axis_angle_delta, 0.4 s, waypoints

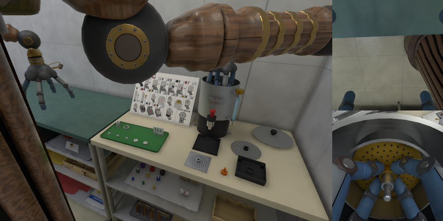R 712 -346 240, -2 -1 -100, 91 42 -2, 22, tips 0 -21 178, 21 -1 178, 0 20 178, -20 0 178. L 354 475 189, 1 0 -100, 68 -74 0, 195, tips 0 110 179, 110 0 179, 0 -110 179, -110 0 179. Base. Camera -147 -403 548, 82 34 -46, 39 -92 2

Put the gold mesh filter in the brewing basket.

right position: 0.1 0.0 0.0; gripper: 2.3; thumb: 0.0 -0.1 0.0; index: 0.1 0.0 0.0; middle: 0.0 0.1 0.0; ring: -0.1 0.0 0.0
left position: 0.1 0.0 0.0
base: 0.0 0.0 0.0
